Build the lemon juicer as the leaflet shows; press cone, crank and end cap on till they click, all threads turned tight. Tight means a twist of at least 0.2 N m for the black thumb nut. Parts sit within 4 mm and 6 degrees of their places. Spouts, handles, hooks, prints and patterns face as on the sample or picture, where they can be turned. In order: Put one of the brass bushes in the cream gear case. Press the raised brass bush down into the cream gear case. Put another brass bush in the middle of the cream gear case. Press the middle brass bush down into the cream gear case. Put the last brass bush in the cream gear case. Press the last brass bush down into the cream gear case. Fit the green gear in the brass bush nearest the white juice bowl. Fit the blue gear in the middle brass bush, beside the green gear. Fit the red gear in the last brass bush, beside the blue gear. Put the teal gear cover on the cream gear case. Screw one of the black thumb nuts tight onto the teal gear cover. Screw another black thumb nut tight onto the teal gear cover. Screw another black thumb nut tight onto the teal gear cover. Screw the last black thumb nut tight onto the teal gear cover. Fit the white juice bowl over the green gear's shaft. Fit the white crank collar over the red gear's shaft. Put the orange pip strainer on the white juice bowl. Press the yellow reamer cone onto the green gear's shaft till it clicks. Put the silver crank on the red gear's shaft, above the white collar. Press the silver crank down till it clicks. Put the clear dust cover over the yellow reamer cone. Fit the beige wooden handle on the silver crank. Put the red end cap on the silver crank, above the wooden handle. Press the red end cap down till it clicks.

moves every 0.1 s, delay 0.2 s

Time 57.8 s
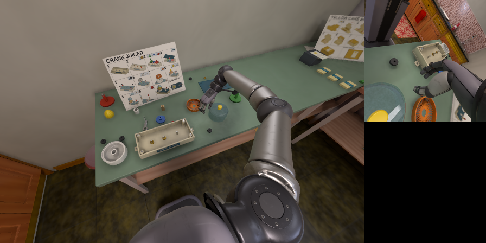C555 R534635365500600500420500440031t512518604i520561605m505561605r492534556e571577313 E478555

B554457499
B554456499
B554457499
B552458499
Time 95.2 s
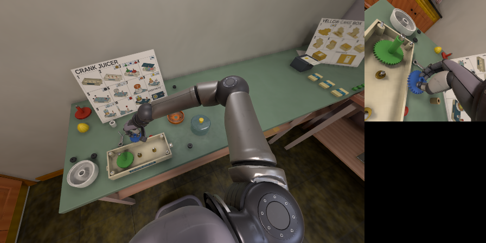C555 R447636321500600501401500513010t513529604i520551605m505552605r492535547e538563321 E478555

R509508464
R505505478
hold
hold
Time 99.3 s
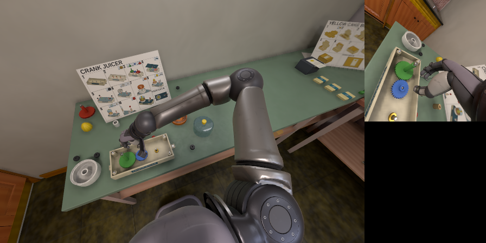C555 R450625307500600501401500513030t513518604i520560605m505561605r492534555e542558321 E478555

B547502568
B550502574
B551503575
B550503574
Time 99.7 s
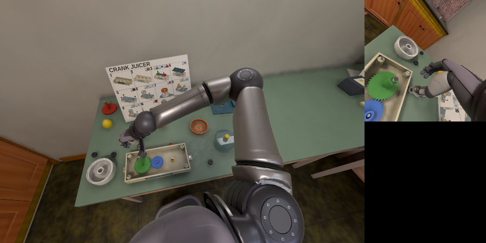C555 R451626307500600500401500513030t513518604i520560605m505561605r492534555e542557320 E478555

B546503568
B540502560
B532501548
R501498496500500500500 B523500535
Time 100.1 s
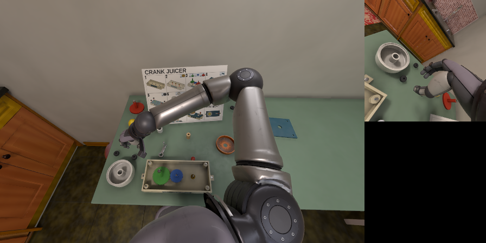C555 R451626307500600500401500513030t513518604i520560605m505561605r492534555e543557319 E478555

B513500520
hold
hold
R500499498
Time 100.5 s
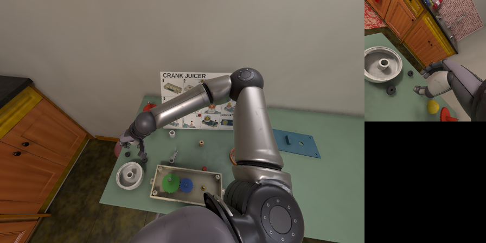C555 R451626306500600500401500513030t513518604i520560605m505561605r492534555e544557319 E478555

hold
hold
hold
hold
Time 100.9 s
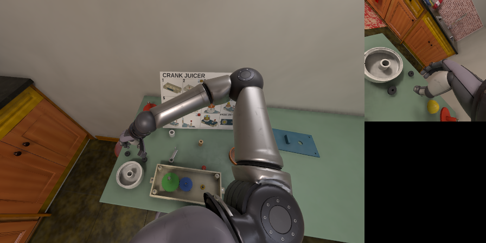C555 R451626307500600500401500513030t513518604i520560605m505561605r492534555e543557320 E478555

hold
R500498513500504500500
R500497529500508500500
R500497546500513500500
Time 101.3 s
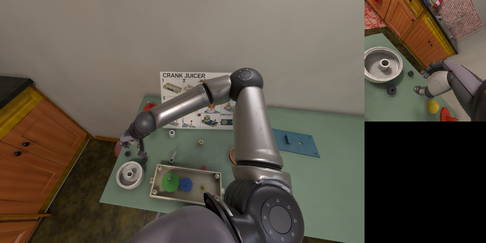C555 R451626308500600500401500514030t513518604i520560605m505561605r492534555e543557320 E478555

R500497554500516500500
R501498559500518500500e501505501
R501499561501518500500e498505501
R501502562501518500500e495508502
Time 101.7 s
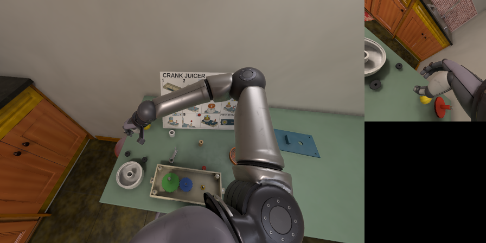C555 R451625325500600500405500531030t513518604i520560605m505561605r492534555e544557320 E478555

R501503562501518500500e490506502
R501505561500518500500e487510503
R501506561500518500500e483511503
R500508561501518500500e479514503
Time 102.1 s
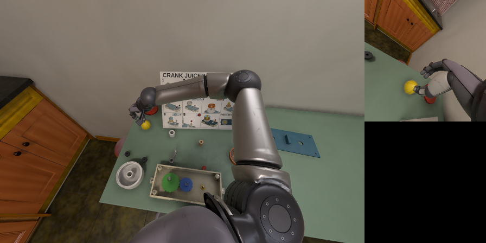C555 R451626347500600500414500551030t513518604i520560605m505561605r492534555e542560321 E478555

R500509560501518500500
R500511559501518500500
R501512556501518500500
R500511548501515500500
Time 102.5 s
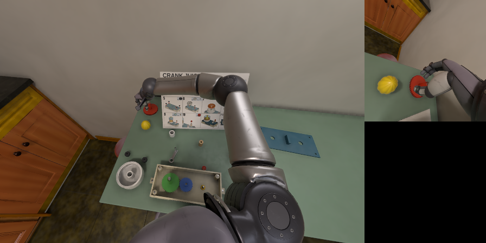C555 R451629368500600499427501568030t513518604i520560605m505561605r492534555e534565321 E478555

R500509537501512500500
R500505522
hold
hold
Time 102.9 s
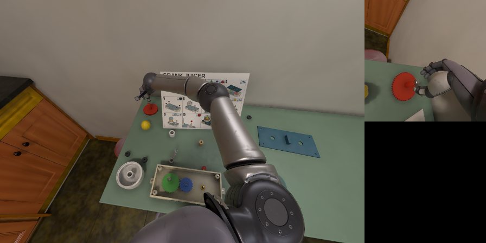C555 R452633383500600499438500579030t513518604i520560605m505561605r492534555e524571320 E478555

hold
hold
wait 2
R499498498
R499498497
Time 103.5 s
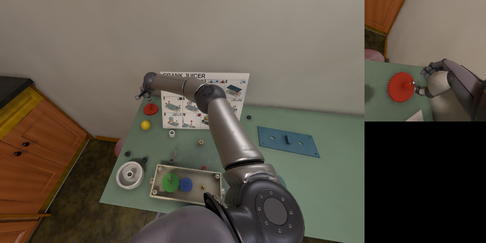C555 R452633383500600500439500579030t513518604i520560605m505561605r492534555e523571320 E478555

hold
hold
hold
R500508498
R499516498
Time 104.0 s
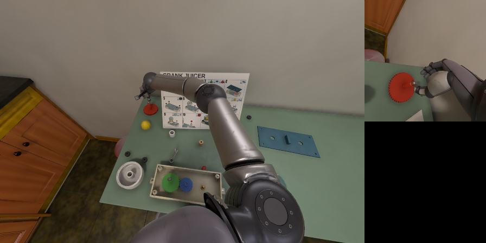C555 R451633383500600500439500579030t513518604i520560605m505561605r492534555e524571320 E478555

R499522497
R499521498e497516499
R500517498e499513499
R500513499
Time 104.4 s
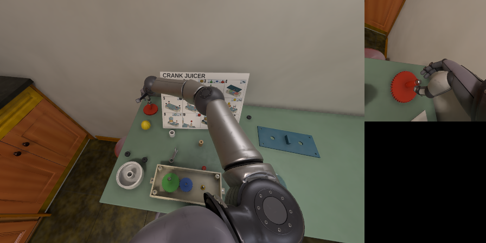C555 R451639383500600500438500579030t513518604i520560605m505561605r492534555e522574320 E478555

R500507499
hold
hold
hold
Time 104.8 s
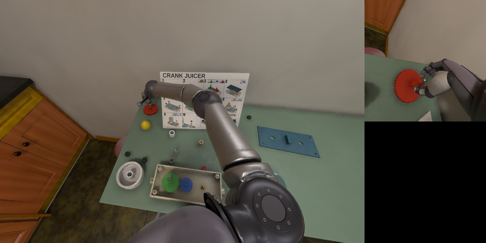C555 R451643383500600500439500579030t513518604i520560605m505561605r492534555e522577320 E478555

Rt500504500i500496500m500496500
Rt500505500i500495500m500495500
Ri500495500m500495500
Rt500504500i500495500m500495500
Rt500504500i500495500m500495500
Ri500495500m500495500
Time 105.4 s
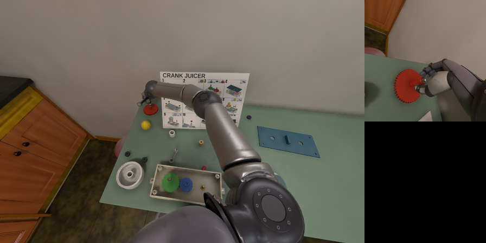C555 R451643383500600500439500579021t513522604i520555605m505555605r492534555e522577320 E478555

Rt500504500i500495500m500495500
Rt500499500i500495500m500500499
Ri500494500m500501500
Rt500504499i500498499m500497499
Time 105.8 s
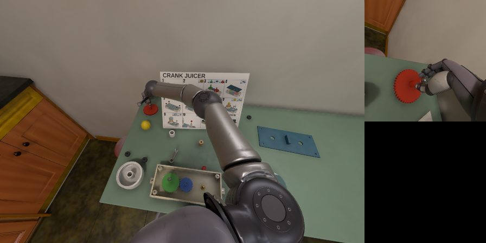C555 R451643383500600500439500579013t513525605i520550606m505551606r492534555e522577320 E478555

Rt501511497i499498498m500494498r500500499
Rr500500497
Rt501511497i499497498
Ri499496499
